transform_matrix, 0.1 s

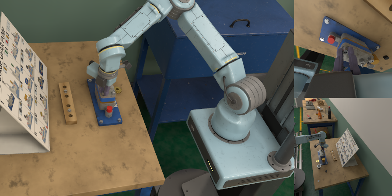R 519 -164 101, -1 -1 -100, 64 -77 0, 12. Camera 821 788 1071, -32 -65 -69, -94 28 17
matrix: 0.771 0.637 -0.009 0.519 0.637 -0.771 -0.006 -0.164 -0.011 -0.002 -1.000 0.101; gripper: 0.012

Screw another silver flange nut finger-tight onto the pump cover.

matrix: 0.967 0.255 -0.011 0.522 0.255 -0.967 -0.001 -0.163 -0.011 -0.001 -1.000 0.101; gripper: 0.000
